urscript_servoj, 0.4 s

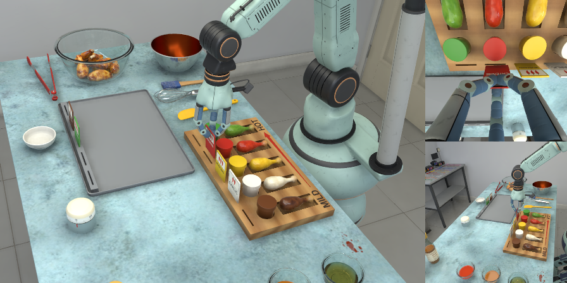R joints -8 -3 118 -1 54 -51, 353 49 108, 1 1 -100, 52 86 1, 0, tips 0 -5 147, 6 4 146, -9 6 147. Torso joints 216. Base. Camera 822 978 871, -36 -71 -61, -91 41 7
servoj([-0.1353, -0.0529, 2.0571, -0.0223, 0.9475, -0.8821])
rq_move(255)
set_thumb([0.000, -0.005, 0.147])
set_index([0.006, 0.004, 0.146])
set_middle([-0.009, 0.006, 0.147])
set_torso([0.216])
set_base([0.000, 0.000, 0.0000])

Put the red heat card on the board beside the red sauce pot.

servoj([-0.1325, -0.0733, 2.0894, -0.0283, 0.8996, -0.8725])
rq_move(248)
set_thumb([0.000, 0.008, 0.139])
set_index([-0.009, -0.005, 0.136])
set_middle([0.009, -0.007, 0.134])
